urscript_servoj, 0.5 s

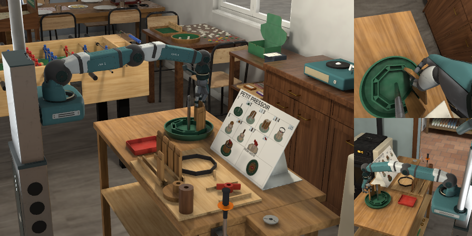R joints -4 78 27 74 -22, 718 44 981, -53 -26 -81, 73 34 -59, 0, tips 14 53 117, 16 77 108, 6 39 64. Torso joints 755. Base. Camera -367 -2143 1882, 38 85 -37, 91 -41 0
servoj([-0.0646, 1.3631, 0.4698, 1.2884, -0.3782])
rq_move(255)
set_thumb([0.014, 0.053, 0.117])
set_index([0.016, 0.077, 0.108])
set_middle([0.006, 0.039, 0.064])
set_torso([0.755])
set_base([0.000, 0.000, 0.0000])

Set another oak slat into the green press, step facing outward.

servoj([-0.0648, 1.3785, 0.4552, 1.2875, -0.3782])
set_thumb([0.014, 0.054, 0.115])
set_index([0.017, 0.073, 0.107])
set_middle([0.006, 0.041, 0.070])
set_base([0.000, 0.000, 0.0003])
